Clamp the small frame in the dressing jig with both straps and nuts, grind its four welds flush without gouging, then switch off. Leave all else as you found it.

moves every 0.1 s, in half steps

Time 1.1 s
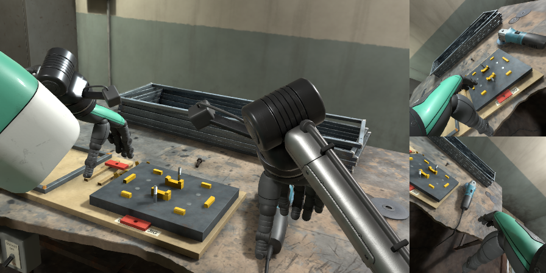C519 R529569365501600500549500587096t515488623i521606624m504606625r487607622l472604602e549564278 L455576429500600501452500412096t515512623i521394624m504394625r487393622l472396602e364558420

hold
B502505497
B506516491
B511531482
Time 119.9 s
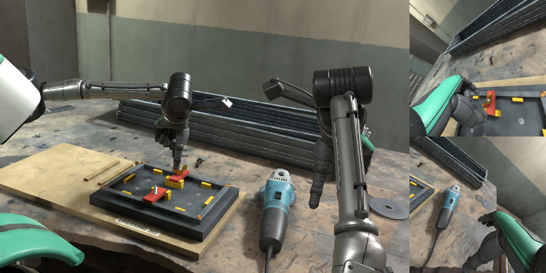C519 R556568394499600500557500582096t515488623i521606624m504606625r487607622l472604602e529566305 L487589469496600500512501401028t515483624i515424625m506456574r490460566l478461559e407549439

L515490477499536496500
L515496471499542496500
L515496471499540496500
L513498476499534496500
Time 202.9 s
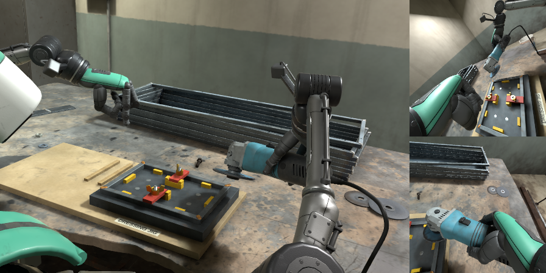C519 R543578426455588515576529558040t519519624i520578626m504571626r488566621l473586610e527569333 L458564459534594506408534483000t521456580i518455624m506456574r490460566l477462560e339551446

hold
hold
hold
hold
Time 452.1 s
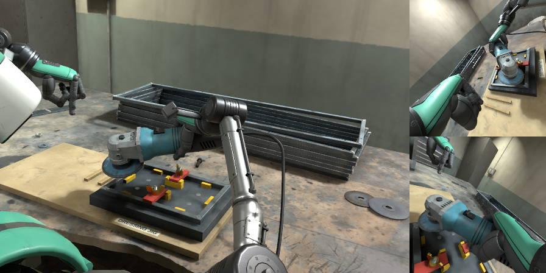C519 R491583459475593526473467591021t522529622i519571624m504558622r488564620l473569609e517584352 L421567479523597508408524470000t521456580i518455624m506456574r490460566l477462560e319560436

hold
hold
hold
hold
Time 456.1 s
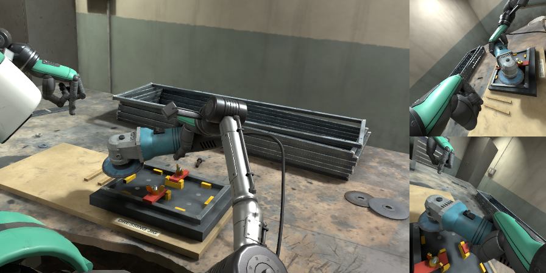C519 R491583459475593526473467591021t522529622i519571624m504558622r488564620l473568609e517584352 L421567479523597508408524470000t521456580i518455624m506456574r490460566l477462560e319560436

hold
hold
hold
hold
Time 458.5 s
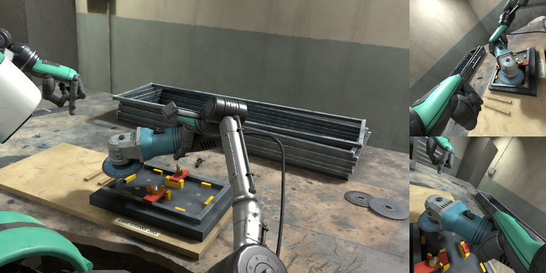C519 R491583459475593526473467591021t522529622i519571624m504558622r488564620l472568609e517584352 L421567479523597508408524470000t521456580i518455624m506456574r490460566l477462560e319560436

hold
hold
hold
hold
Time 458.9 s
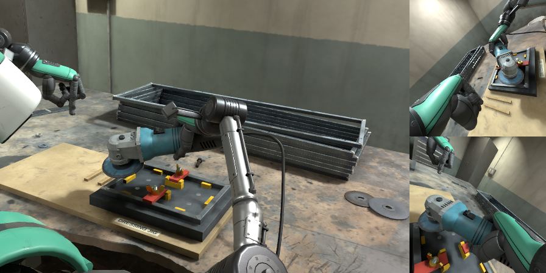C519 R491583459475593526473467591021t522529622i519571624m504558622r488564620l473568609e517584352 L421567479523597508408524470000t521456580i518455624m506456574r490460566l477462560e319560436

hold
hold
hold
hold
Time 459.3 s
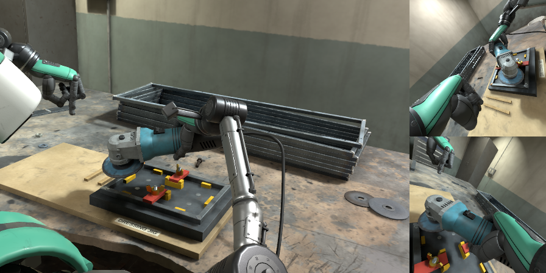C519 R491583459475593526473467591021t522529622i519571624m504558622r488564620l473568609e517584352 L421567479523597508408524470000t521456580i518455624m506456574r490460566l477462560e319560436

hold
hold
hold
hold
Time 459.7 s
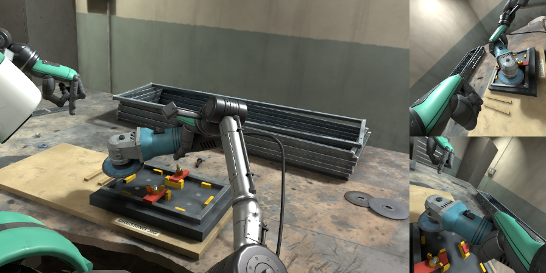C519 R491583459475593526473467591021t522529622i519571624m504558622r488564620l473568609e517584352 L421567479523597508408524470000t521456580i518455624m506456574r490460566l477462560e319560436

hold
hold
hold
hold
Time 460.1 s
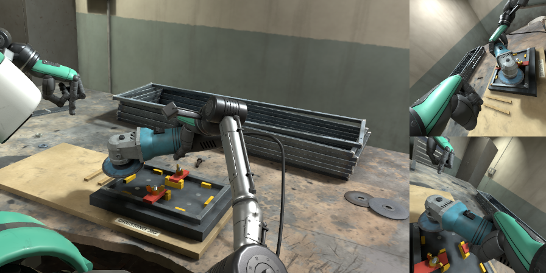C519 R491583459475593526473467591021t522529622i519571624m504558622r488564620l473568609e517584352 L421567479523597508408524470000t521456580i518455624m506456574r490460566l477462560e319560436

hold
hold
hold
hold
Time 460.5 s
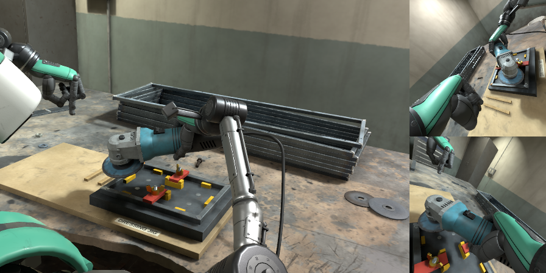C519 R491583459475593526473467591021t522529622i519571624m504558622r488564620l473568609e517584352 L421567479523597508408524470000t521456580i518455624m506456574r490460566l477462560e319560436

hold
hold
hold
hold
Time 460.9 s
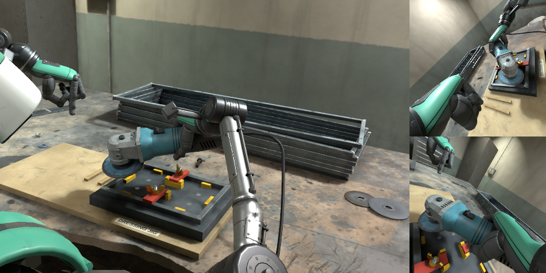C519 R491583459475593526473467591021t522529622i519571624m504558622r488564620l473568609e517584352 L421567479523597508408524470000t521456580i518455624m506456574r490460566l477462560e319560436

hold
hold
hold
hold
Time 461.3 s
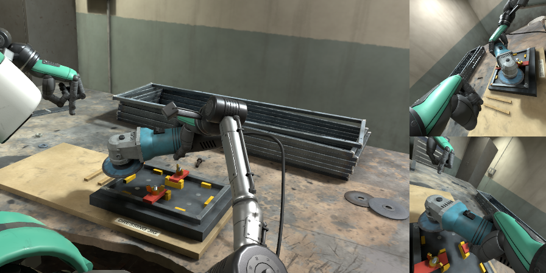C519 R491583459475593526473467591021t522529622i519571624m504558622r488564620l473568609e517584352 L421567479523597508408524470000t521456580i518455624m506456574r490460566l477462560e319560436

hold
hold
hold
hold
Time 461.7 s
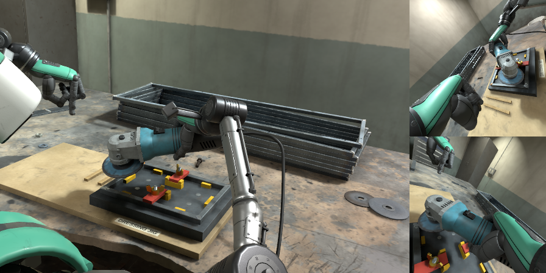C519 R491583459475593526473467591021t522529622i519571624m504558622r488564620l473568609e517584352 L421567479523597508408524470000t521456580i518455624m506456574r490460566l477462560e319560436

hold
hold
hold
hold
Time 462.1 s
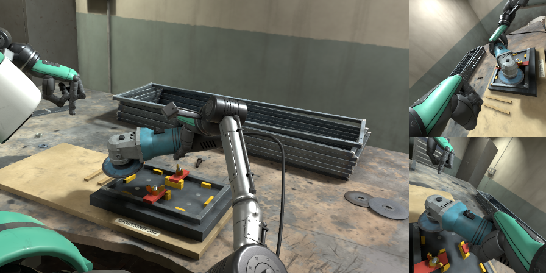C519 R491583459475593526473467591021t522529622i519571624m504558622r488564620l473568609e517584352 L421567479523597508408524470000t521456580i518455624m506456574r490460566l477462560e319560436

hold
hold
hold
hold
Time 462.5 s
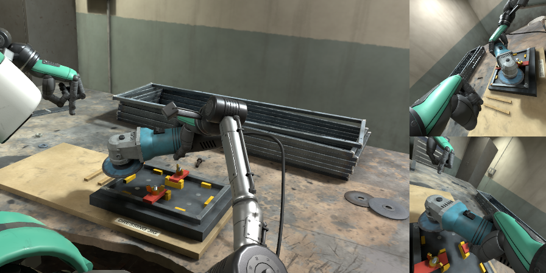C519 R491583459475593526473467591021t522529622i519571624m504558622r488564620l473568609e517584352 L421567479523597508408524470000t521456580i518455624m506456574r490460566l477462560e319560436

R502460499
R505434503501502507500
R515424521502510509500t499535484i502479494l500499500
R528442539502518512500
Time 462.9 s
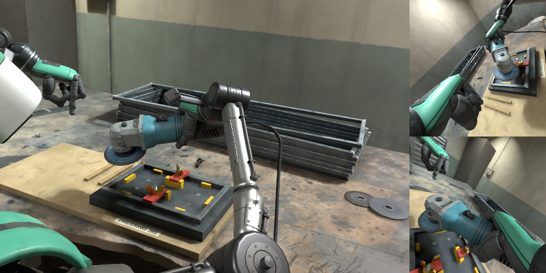C519 R492575461475593528476466591021t522529622i519571624m504558622r488564620l473568609e516580355 L421566479523597508408524470000t521456580i518455624m506456574r490460566l477462560e319560436

R542466559502526514500
R548484569503530516500
R548498569506534516500
R543508563507532515500e480494523
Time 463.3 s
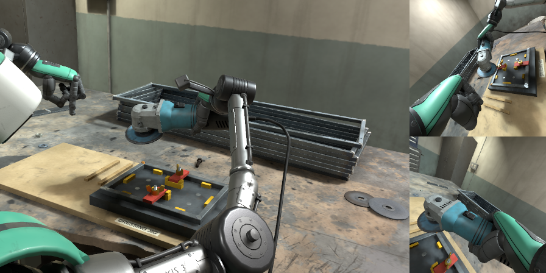C519 R502574476475590534498464593021t521528622i520570623m504558622r488564620l473569609e512576362 L421567479522597508408524469000t521456580i518455624m506456574r490460566l477462560e319560436

R534526550505524512500e482504516
R524542535505514509500e486514512
R511548519502506506500e491524502
R504536505e496524495
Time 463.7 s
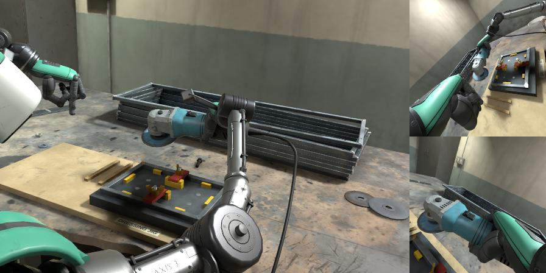C519 R508584485476589539511463592021t521528622i520570623m504558622r488564620l473569609e509578365 L421567479522597508408524470000t521456580i518455624m506456574r490460566l477462560e319560436

R497512497e498516494
Re502504496
hold
R498486494
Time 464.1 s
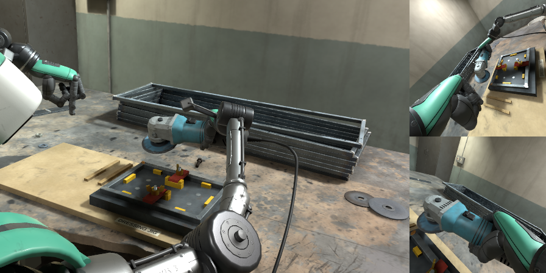C519 R508588485477589539511462592021t520528622i520570623m504558622r488564620l473569609e509580365 L421567479522597508408524470000t521456580i518455624m506456574r490460566l477462560e319560436

R499488496502500506500
hold
hold
R498484494502498506500
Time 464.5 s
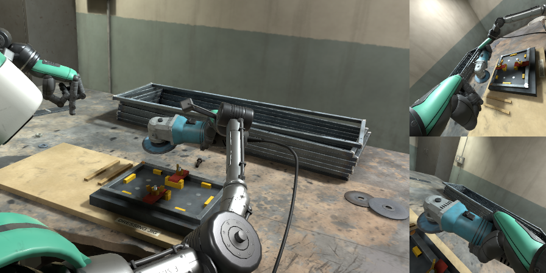C519 R508588485477589539511462592021t520528622i520570623m504558622r488564620l473569609e509580365 L421567479523597508408524470000t521456580i518455624m506456574r490460566l477462560e319560436

hold
hold
hold
hold
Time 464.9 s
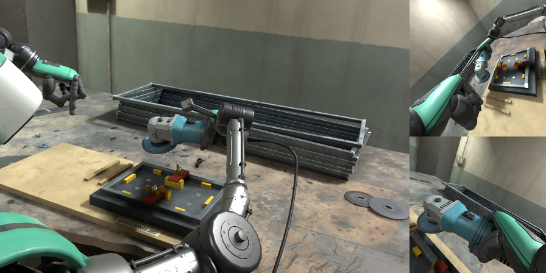C519 R508588485477589539511462592021t520528622i520570623m504558622r488564620l473569609e509580365 L421567479523597508408524470000t521456580i518455624m506456574r490460566l477462560e319560436

hold
hold
hold
hold
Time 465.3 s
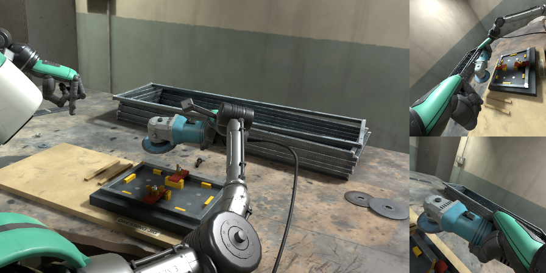C519 R508588485477589539511462592021t520528622i520570623m504558622r488564620l473569609e509580365 L421567479523597508408524470000t521456580i518455624m506456574r490460566l477462560e319560436

hold
hold
hold
hold
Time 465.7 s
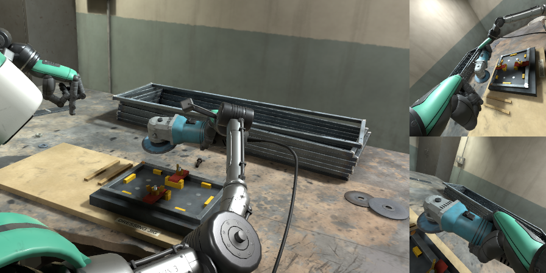C519 R508588485477589539511462592021t520528622i520570623m504558622r488564620l473569609e509580365 L421567479523597508408524470000t521456580i518455624m506456574r490460566l477462560e319560436

hold
hold
hold
hold
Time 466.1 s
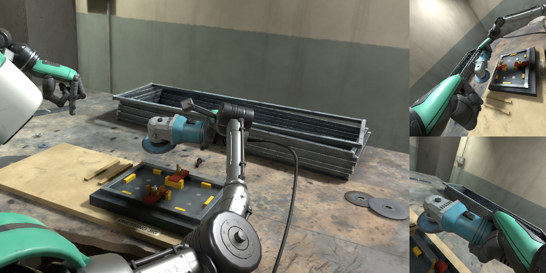C519 R508588485477589539511462592021t520528622i520570623m504558622r488564620l473569609e509580365 L421567479523597508408524470000t521456580i518455624m506456574r490460566l477462560e319560436

hold
hold
hold
hold
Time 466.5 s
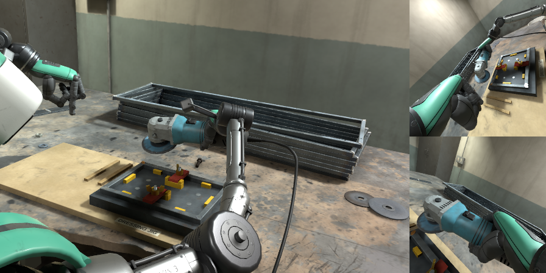C519 R508588485477589539511462592021t520528622i520570623m504558622r488564620l473569609e509580365 L421567479523597508408524470000t521456580i518455624m506456574r490460566l477462560e319560436

hold
hold
hold
hold
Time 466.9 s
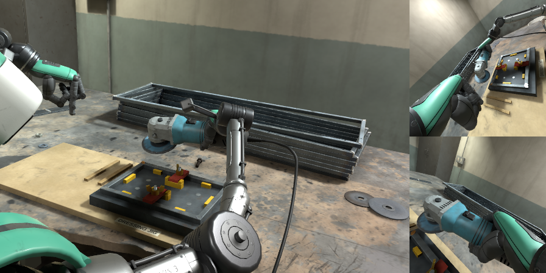C519 R508588485477589539511462592021t520528622i520570623m504558622r488564620l473569609e509580365 L421567479523597508408524470000t521456580i518455624m506456574r490460566l477462560e319560436

hold
hold
hold
hold
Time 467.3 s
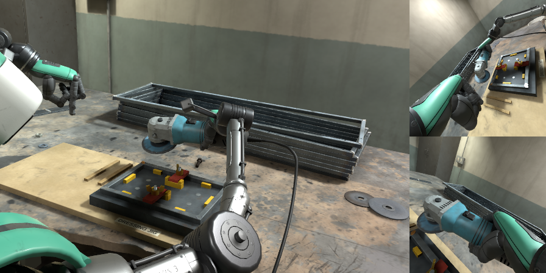C519 R508588485477589539511462592021t520528622i520570623m504558622r488564620l473569609e509580365 L421567479523597508408524470000t521456580i518455624m506456574r490460566l477462560e319560436

hold
hold
hold
hold
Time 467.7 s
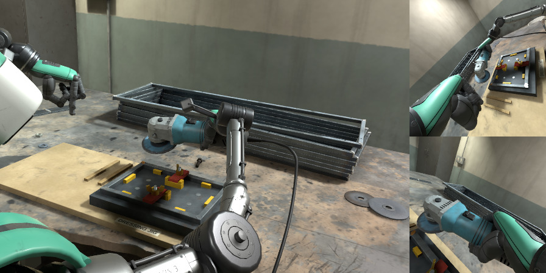C519 R508588485477589539511462592021t520528622i520570623m504558622r488564620l473569609e509580365 L421567479523597508408524470000t521456580i518455624m506456574r490460566l477462560e319560436

hold
hold
hold
hold
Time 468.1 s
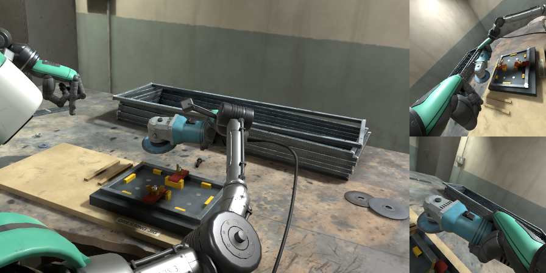C519 R508588485477589539511462592021t520528622i520570623m504558622r488564620l473569609e509580365 L421567479523597508408524470000t521456580i518455624m506456574r490460566l477462560e319560436

hold
hold
hold
hold
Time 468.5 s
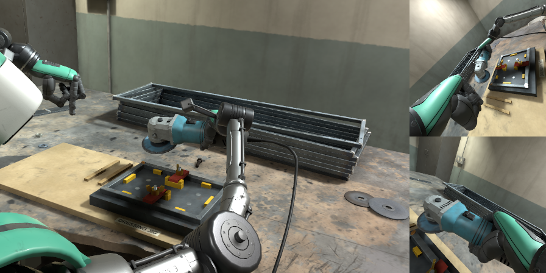C519 R508588485477589539511462592021t520528622i520570623m504558622r488564620l473569609e509580365 L421567479523597508408524470000t521456580i518455624m506456574r490460566l477462560e319560436

hold
hold
hold
hold
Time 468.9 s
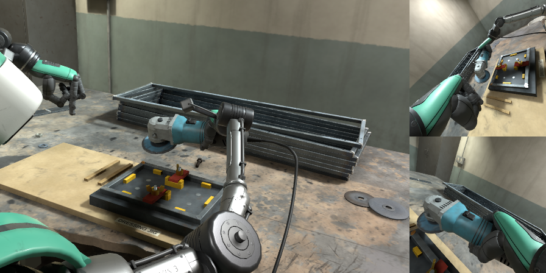C519 R508588485477589539511462592021t520528622i520570623m504558622r488564620l473569609e509580365 L421567479523597508408524470000t521456580i518455624m506456574r490460566l477462560e319560436

hold
hold
hold
hold
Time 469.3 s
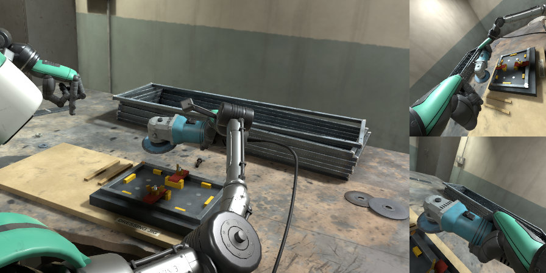C519 R508588485477589539511462592021t520528622i520570623m504558622r488564620l473569609e509580365 L421567479523597508408524470000t521456580i518455624m506456574r490460566l477462560e319560436

hold
hold
hold
hold
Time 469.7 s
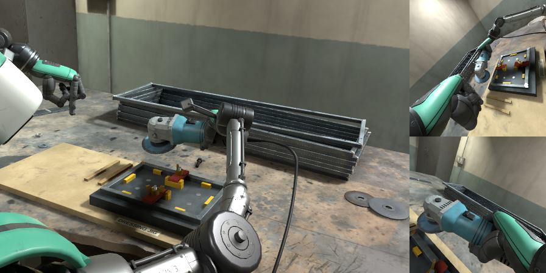C519 R508588485477589539511462592021t520528622i520570623m504558622r488564620l473569609e509580365 L421567479523597508408524470000t521456580i518455624m506456574r490460566l477462560e319560436

hold
hold
hold
hold
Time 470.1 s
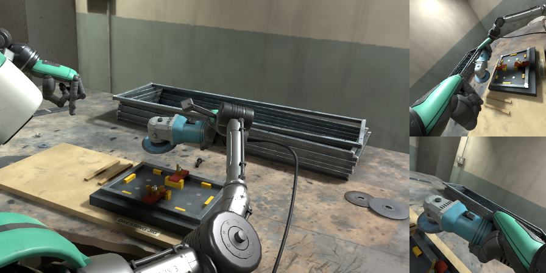C519 R508588485477589539511462592021t520528622i520570623m504558622r488564620l473569609e509580365 L421567479523597508408524470000t521456580i518455624m506456574r490460566l477462560e319560436

hold
hold
hold
hold
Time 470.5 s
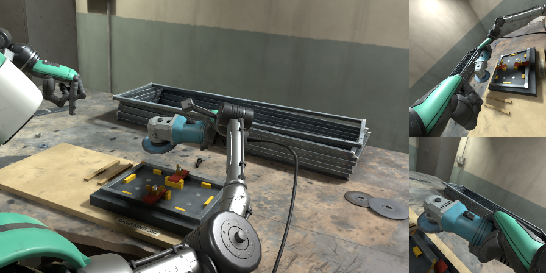C519 R508588485477589539511462592021t520528622i520570623m504558622r488564620l473569609e509580365 L421567479523597508408524470000t521456580i518455624m506456574r490460566l477462560e319560436

hold
hold
hold
hold
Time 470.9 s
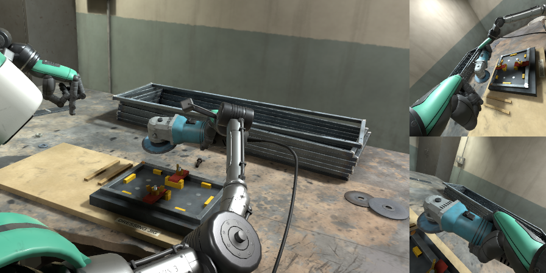C519 R508588485477589539511462592021t520528622i520570623m504558622r488564620l473569609e509580365 L421567479523597508408524470000t521456580i518455624m506456574r490460566l477462560e319560436

hold
hold
hold
hold
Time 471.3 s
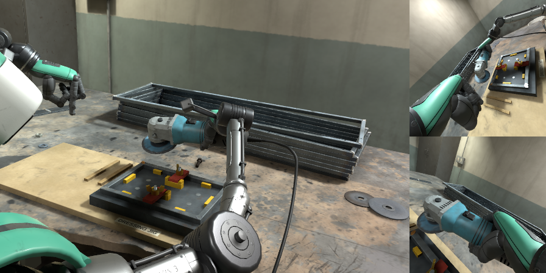C519 R508588485477589539511462592021t520528622i520570623m504558622r488564620l473569609e509580365 L421567479523597508408524470000t521456580i518455624m506456574r490460566l477462560e319560436

hold
hold
hold
hold
